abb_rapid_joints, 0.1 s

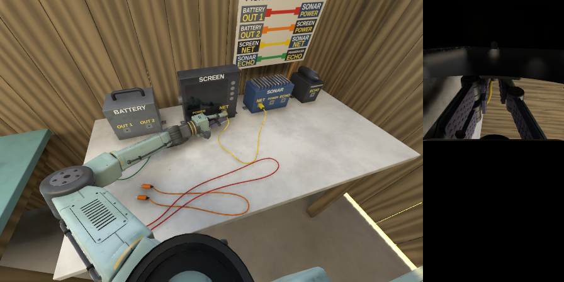R joints -45 84 108 95 -24 30 -146, 793 -256 851, 22 -98 0, 3 1 100, 12. Torso joints 595. Base. Head -17 47. Camera 232 -24 1325, 66 -20 -73, -30 -95 0
MoveAbsJ [-45.4,83.7,108.1,94.9,-23.7,30.4,-145.9], vmax, fine, tool0;
g_MoveTo 11.9;
Set_torso [595.0];
Set_base [0.0,0.0,0.0];
Set_head [-17.3,46.5];

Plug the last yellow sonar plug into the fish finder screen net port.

MoveAbsJ [-44.6,83.6,107.8,93.3,-23.9,30.3,-146.1], vmax, fine, tool0;
g_MoveTo 0.1;
